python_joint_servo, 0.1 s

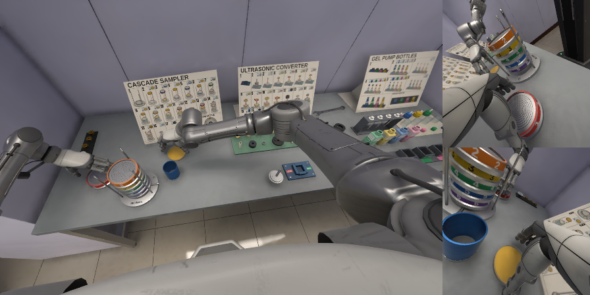R joints 65 20 -86 85 56 -36 18, 610 138 836, 1 1 -100, 34 94 1, 103, tips 9 -9 134, 25 110 136, 7 110 136, -11 111 132. L joints 18 54 -11 84 92 -91 -82, 530 471 843, 0 0 -100, 1 100 0, 104, tips 8 18 129, 25 -119 131, 6 -121 130, -11 -121 127. Torso joints 795. Base. Camera 129 -8 1484, 58 -10 -81, -16 -99 0
right.servo_j([1.133, 0.348, -1.504, 1.476, 0.975, -0.632, 0.308])
right.gripper.move(0.103)
right.move_thumb(0.009, -0.009, 0.134)
right.move_index(0.025, 0.110, 0.136)
right.move_middle(0.007, 0.110, 0.136)
right.move_ring(-0.011, 0.111, 0.132)
left.servo_j([0.316, 0.941, -0.185, 1.463, 1.611, -1.580, -1.440])
left.gripper.move(0.104)
left.move_thumb(0.008, 0.018, 0.129)
left.move_index(0.025, -0.119, 0.131)
left.move_middle(0.006, -0.121, 0.130)
left.move_ring(-0.011, -0.121, 0.127)
torso.move(0.795)
base.move(0.000, 0.000, 0.000)

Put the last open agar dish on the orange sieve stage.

right.servo_j([1.112, 0.334, -1.511, 1.449, 0.962, -0.614, 0.298])
right.move_thumb(0.009, -0.008, 0.134)
right.move_ring(-0.011, 0.111, 0.131)
left.servo_j([0.315, 0.924, -0.197, 1.439, 1.595, -1.565, -1.463])
left.gripper.move(0.103)
left.move_thumb(0.008, 0.011, 0.133)
left.move_index(0.025, -0.109, 0.136)
left.move_middle(0.006, -0.110, 0.135)
left.move_ring(-0.011, -0.110, 0.131)
